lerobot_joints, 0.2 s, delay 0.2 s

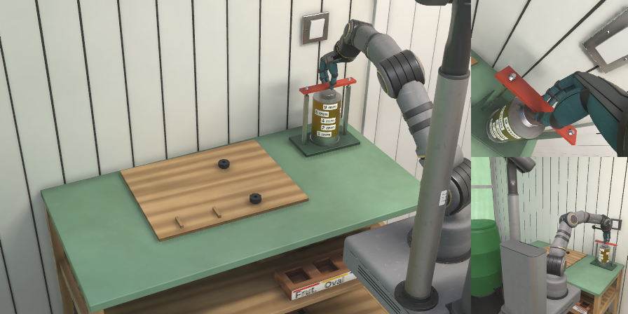R joints -19 35 -39 74 38 43 -26, 637 -41 195, 2 0 -100, 100 -2 2, 21, tips 13 22 104, 18 55 105, 4 56 106. Torso joints 574. Base. Camera -918 964 1096, 77 -36 -53, -42 -91 -1
{"j1.pos": -19.5, "j2.pos": 35.3, "j3.pos": -39.4, "j4.pos": 73.9, "j5.pos": 38.3, "j6.pos": 42.9, "j7.pos": -26.3, "grip.pos": 26, "thumb_x.pos": 13.0, "thumb_y.pos": 21.8, "thumb_z.pos": 104.3, "index_x.pos": 18.2, "index_y.pos": 54.8, "index_z.pos": 105.3, "middle_x.pos": 4.0, "middle_y.pos": 55.6, "middle_z.pos": 105.5, "t1.pos": 573.8, "forward.pos": 0.0, "left.pos": 0.0, "turn_left.pos": 0.0}

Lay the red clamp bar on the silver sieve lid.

{"j1.pos": -19.3, "j2.pos": 35.5, "j3.pos": -38.7, "j4.pos": 75.2, "j5.pos": 38.8, "j6.pos": 41.4, "j7.pos": -27.1, "grip.pos": 7, "thumb_x.pos": 14.9, "thumb_y.pos": 40.2, "thumb_z.pos": 98.4, "index_x.pos": 17.0, "index_y.pos": 43.4, "index_z.pos": 101.4, "middle_x.pos": 3.3, "middle_y.pos": 50.4, "middle_z.pos": 103.8, "t1.pos": 573.8, "forward.pos": 0.0, "left.pos": -0.1, "turn_left.pos": 0.0}
